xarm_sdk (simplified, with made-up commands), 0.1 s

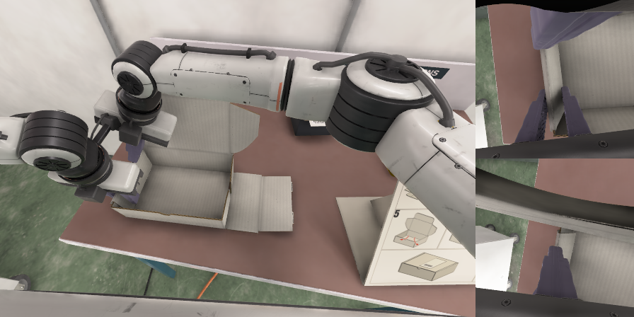R 438 263 91, 8 43 -90, -4 -90 -43, 0. L 358 275 37, 18 13 -97, -5 -99 -14, 24. Head 3 53. Camera 143 3 492, 60 3 -80, 5 -100 0
right.set_servo_cartesian([438.4, 263.5, 91.0, -154.3, -3.1, -3.9])
right.set_gripper_position(0)
left.set_servo_cartesian([358.1, 275.0, 36.6, -171.9, -10.0, -4.0])
left.set_gripper_position(159)
head.move(2.9, 53.3)

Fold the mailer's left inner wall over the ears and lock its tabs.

right.set_servo_cartesian([438.5, 261.2, 84.1, -155.0, -3.1, -3.9])
right.set_gripper_position(3)
left.set_servo_cartesian([358.8, 278.9, 34.1, -171.7, -9.9, -4.0])
left.set_gripper_position(157)
head.move(2.8, 53.3)
